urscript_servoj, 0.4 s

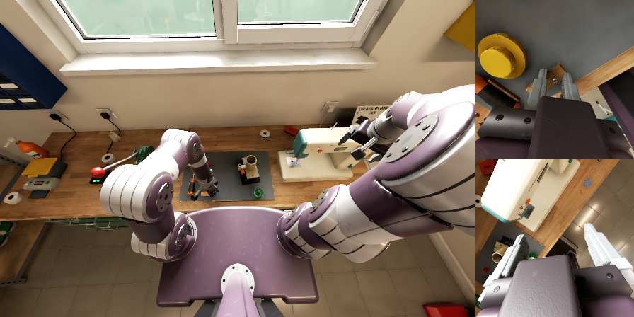R joints 43 -4 -3 127 0 40 0, 303 -411 441, 24 -21 -95, -68 -73 -1, 94. L joints -12 19 81 77 -8 2 -30, 304 137 39, 0 0 -100, -77 -64 -1, 26. Torso joints 882. Base. Camera 9 -2 882, 52 -1 -86, -2 -100 0
servoj([0.7427, -0.0615, -0.0438, 2.2231, 0.0066, 0.7002, 0.0014]) # right
rq_move(0) # right
servoj([-0.2125, 0.3381, 1.4186, 1.3464, -0.1404, 0.0348, -0.5253]) # left
rq_move(185) # left
set_torso([0.882])
set_base([0.000, 0.000, 0.0000])

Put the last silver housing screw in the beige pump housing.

servoj([-0.2102, 0.3424, 1.4172, 1.3427, -0.1415, 0.0369, -0.5265]) # left
rq_move(255) # left
set_base([0.000, 0.000, 0.0002])
